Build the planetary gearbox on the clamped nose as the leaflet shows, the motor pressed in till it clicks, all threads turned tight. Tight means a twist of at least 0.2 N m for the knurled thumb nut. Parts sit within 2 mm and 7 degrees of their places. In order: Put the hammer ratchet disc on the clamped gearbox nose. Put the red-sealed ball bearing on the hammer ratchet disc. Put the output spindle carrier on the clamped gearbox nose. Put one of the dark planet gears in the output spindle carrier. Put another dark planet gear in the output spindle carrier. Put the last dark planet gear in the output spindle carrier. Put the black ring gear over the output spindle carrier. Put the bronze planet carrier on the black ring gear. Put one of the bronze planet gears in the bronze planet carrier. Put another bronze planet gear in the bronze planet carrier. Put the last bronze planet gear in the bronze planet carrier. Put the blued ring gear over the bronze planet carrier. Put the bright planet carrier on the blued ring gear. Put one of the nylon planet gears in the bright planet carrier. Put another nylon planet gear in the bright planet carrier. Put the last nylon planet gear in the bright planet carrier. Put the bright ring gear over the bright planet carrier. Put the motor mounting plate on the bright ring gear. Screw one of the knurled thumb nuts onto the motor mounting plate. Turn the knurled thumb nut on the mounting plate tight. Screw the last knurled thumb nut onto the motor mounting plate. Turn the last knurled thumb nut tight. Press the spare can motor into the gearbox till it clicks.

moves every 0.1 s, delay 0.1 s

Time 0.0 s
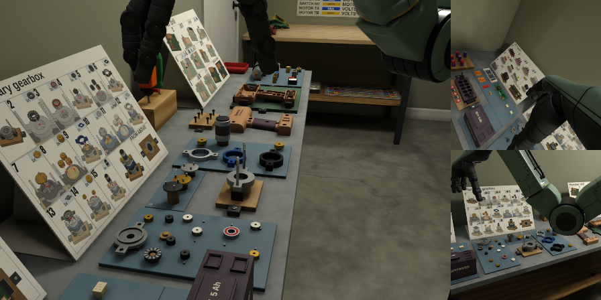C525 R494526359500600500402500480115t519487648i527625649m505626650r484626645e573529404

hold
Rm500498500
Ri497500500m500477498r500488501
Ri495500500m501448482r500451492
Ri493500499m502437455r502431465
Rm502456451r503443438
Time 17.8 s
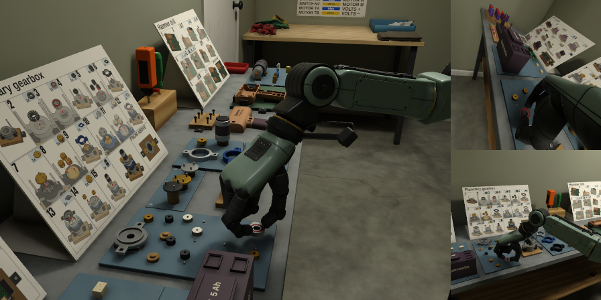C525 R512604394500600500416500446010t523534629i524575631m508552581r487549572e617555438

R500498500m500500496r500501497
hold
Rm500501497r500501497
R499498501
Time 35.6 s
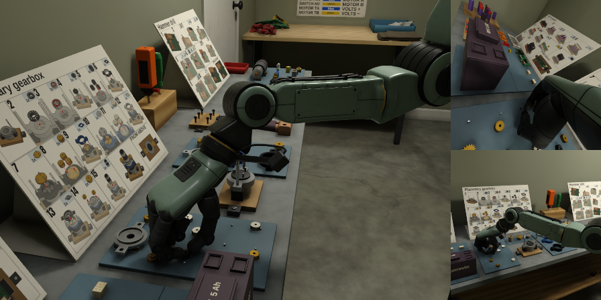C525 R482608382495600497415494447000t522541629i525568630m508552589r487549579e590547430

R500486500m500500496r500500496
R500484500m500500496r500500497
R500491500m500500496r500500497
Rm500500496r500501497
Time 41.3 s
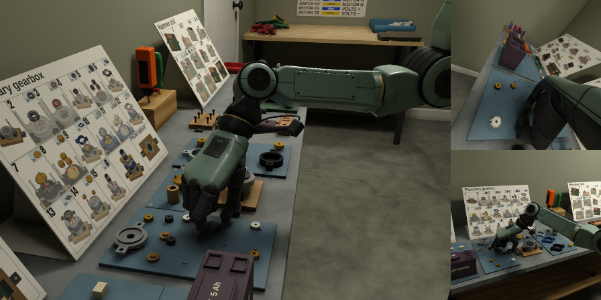C525 R495607400497600495438494421010t522535629i524576631m508552587r487548578e597550439

hold
hold
R500491500m500500501r500500501
R500483500
R500487500
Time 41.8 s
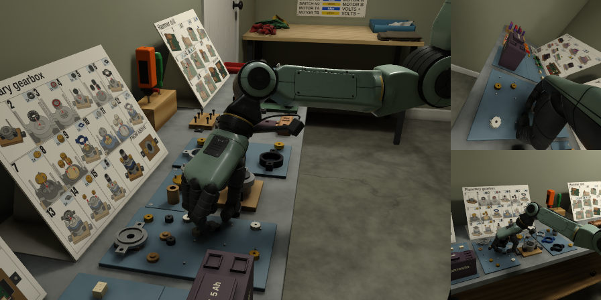C525 R495605400496600495438494421010t522535629i524577631m508552589r487548580e598550439

hold
hold
hold
R498506500
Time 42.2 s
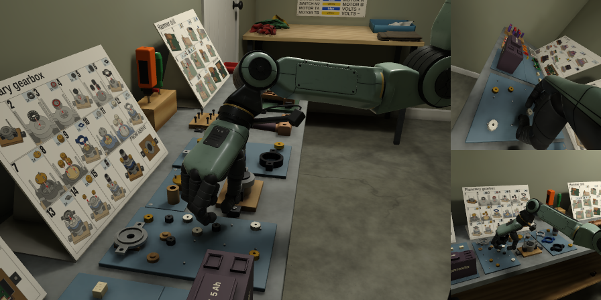C525 R495603400497600495438494421010t522535629i524577631m508552589r487548580e597550439

R497512500
R498513500
R500510500
R500506500
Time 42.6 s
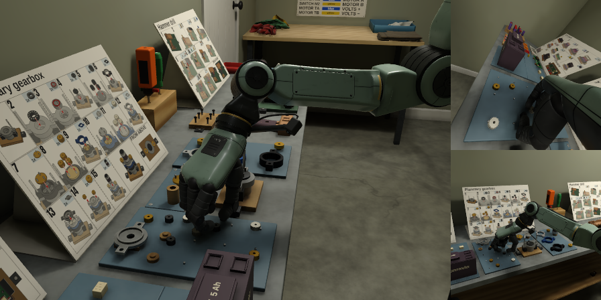C525 R495608400497600496438494421010t522535629i524577631m508552589r487548580e597550439

hold
hold
Rt500502500i500498500
Rt500505500i501495500
Ri501495500
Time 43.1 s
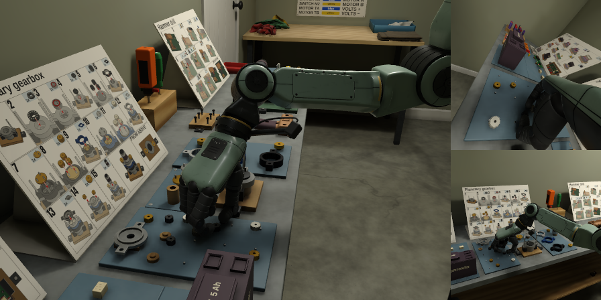C525 R495608400497600495438494421008t522537629i524575631m508552589r487548580e597550439

Ri501494500
Ri500495500
Rt500501500i500495500
Rt500503500i500495500
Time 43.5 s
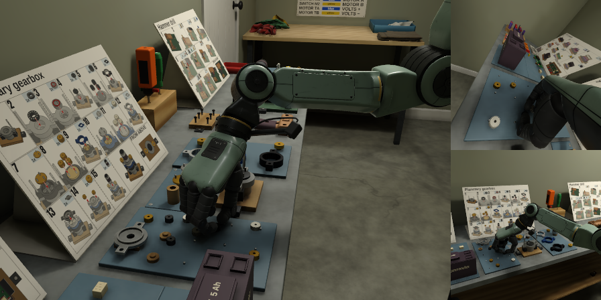C525 R495608400497600495438494421001t522541629i525568631m508552589r487548580e597550439

Rt500504500i501495500
Rt500501498i500498498
Rt501504497i501496496m500500497r500501497
R500499500m500500496r500500496
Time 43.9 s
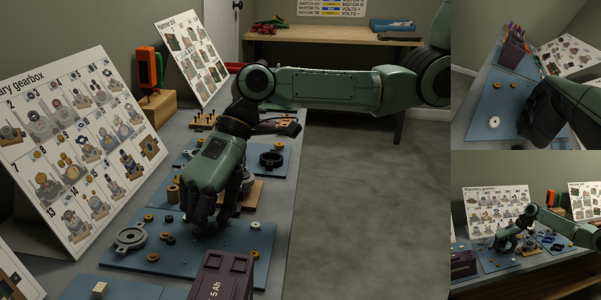C525 R495608400497600496438494421000t522540629i525567631m508552589r487548580e597550439

R500490500t501506498i501495498
R500483500t500506498m500500496r500500497
R500487501m500500496r500500497
R500495500500499500500i501495497m500500496r500500497
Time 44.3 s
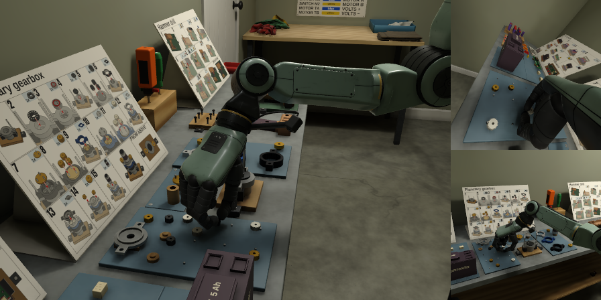C525 R495604400496600495438494422000t522541629i525567631m508553585r487548576e597550439

R500500500m500500496r500501497
Rm500500496r500501497
R500498501
R502484504500501500500m500501497r500501497
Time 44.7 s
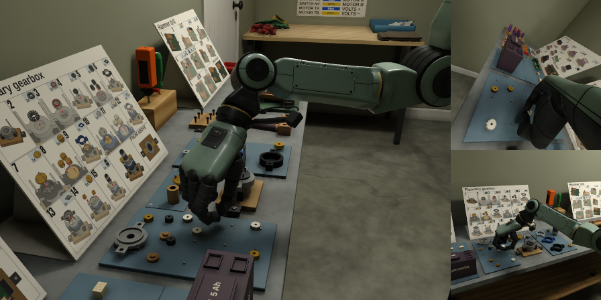C525 R495603400496600495439494421000t522541629i525567631m508553579r487549571e597550439

R504469510500502500500
R508463520500503500500
R511464529499505500500r500502499
R514469536499506499500
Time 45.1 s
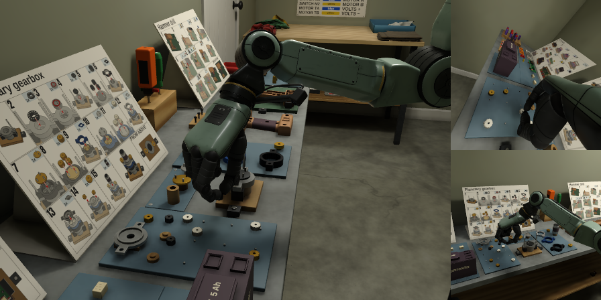C525 R497590407495600495436493423000t522541629i525567631m508554576r487550568e600551441

R516474540500506499500
R517483543500506499500
R518494544500507499500
R516513538500506498500
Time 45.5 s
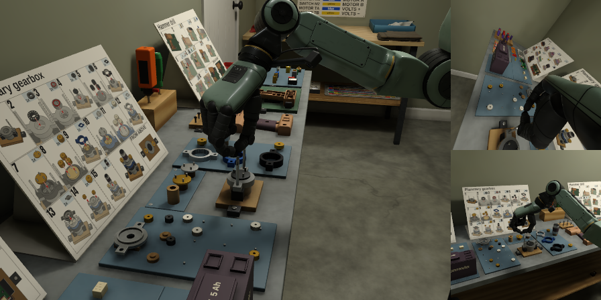C525 R504580424495600494429492430000t522541629i525567631m508554576r487552568e607553445

R512529529500504499500
R506533517501502499500
R502527506
R500515501501501500500
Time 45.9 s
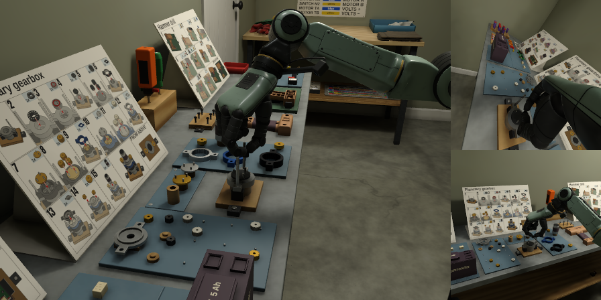C525 R509591435496600495425493434000t522541629i525567631m508554576r487552568e613554446

hold
hold
hold
R500483500
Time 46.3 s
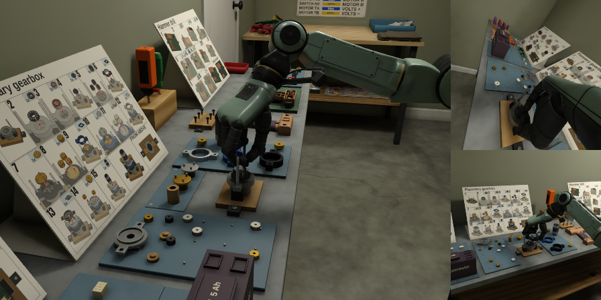C525 R509594435496600495425494434000t522541629i525567631m508554576r487552568e613554446

R500468498500499500500
R498467485500495500500
R496476469500492500500
R494493456500489500500
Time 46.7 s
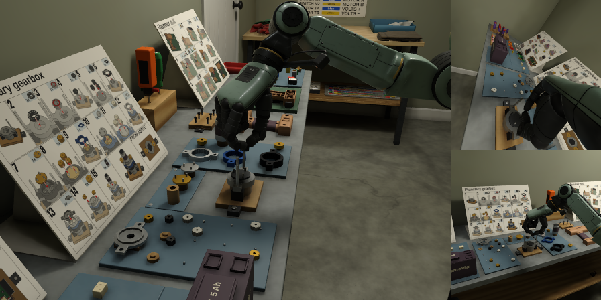C525 R508582430495600495428493431000t522541629i525567631m508554576r487552568e609554445

R494510450500486500500
R494522450500486500500
R494528453500488500500
R495535459500489500500
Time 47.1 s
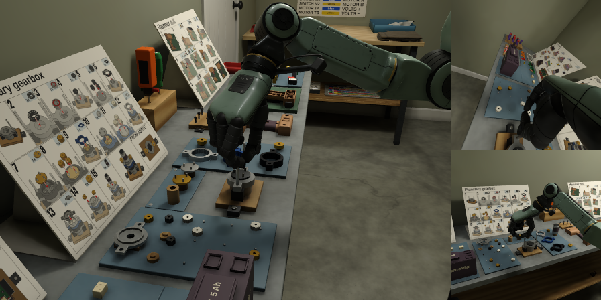C525 R505587409497600496443494418000t522541629i525567631m508554576r487552568e603552441

R496539466499490500500
R498538477499494501500
R499532488499497501500
R500518496
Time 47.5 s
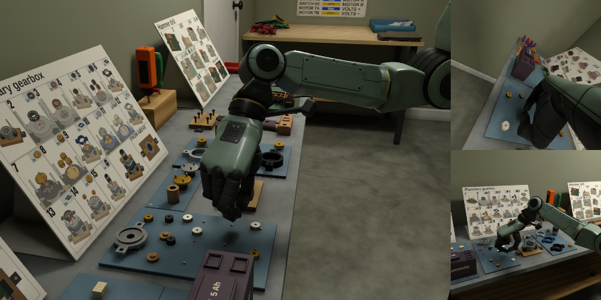C525 R504603396498600496453495412000t522541629i525567631m508554576r487552568e600551439

hold
hold
hold
R500503500
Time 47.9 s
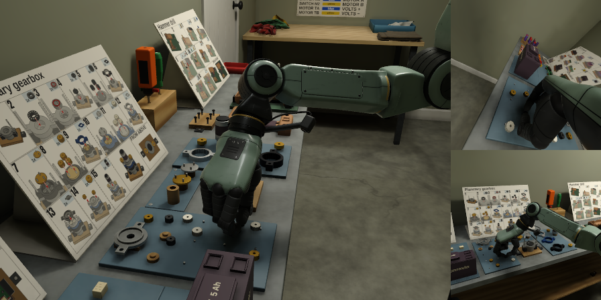C525 R504606396497600495453494412000t522541629i525567631m508554576r487552568e600551439

R500505500
hold
R500501500
hold
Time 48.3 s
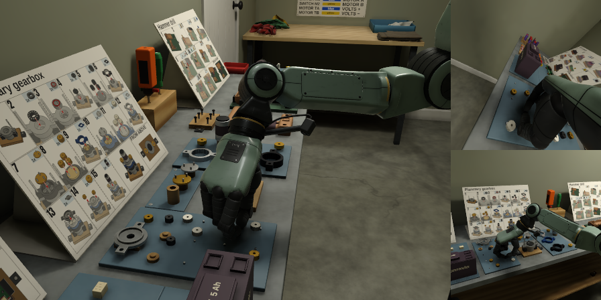C525 R504608396497600495453494412000t522541629i525567631m508554576r487552568e600551439

hold
Rt501504498i500496498
Rt500501499i500499499
Rt500499500i500501500
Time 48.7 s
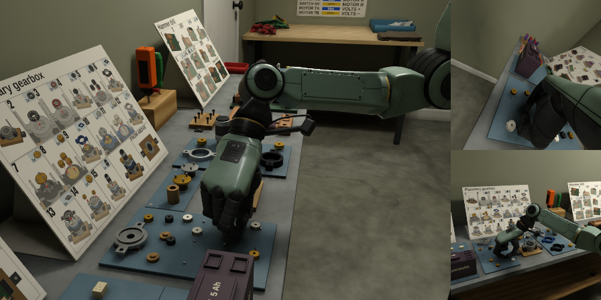C525 R504608396497600495453494412001t522540629i525567631m508554576r487552568e600551439

hold
Rt500499500i500502500
Rt500497500i499506500m500499505r500498504
Rt500494500i499508500m500498508r500499506
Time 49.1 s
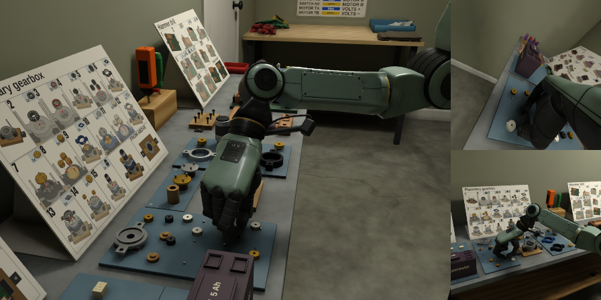C525 R504608396497600495453494412003t522539629i524570631m508553578r487551569e600551439

Ri499507500m500499509r500499506
Rt500498500m500500507r500499506
Rt500501500m500501505r500498505
Rr500498504
